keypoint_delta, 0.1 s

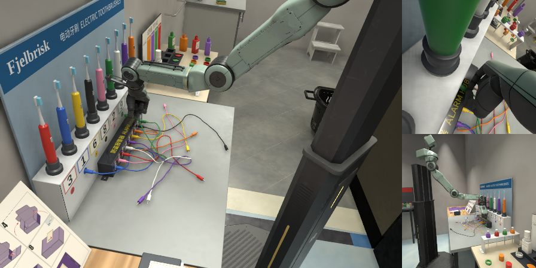R -217 755 1061, -10 94 -33, 21 34 92, 0, tips 23 48 128, 25 66 130, 8 54 76, -13 51 68. Base. Camera 844, 7 60 80, 99 -11 0

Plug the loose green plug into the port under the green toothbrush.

R500498501493500502493500502t502509495i501492495m500500501r500499500 B500500500
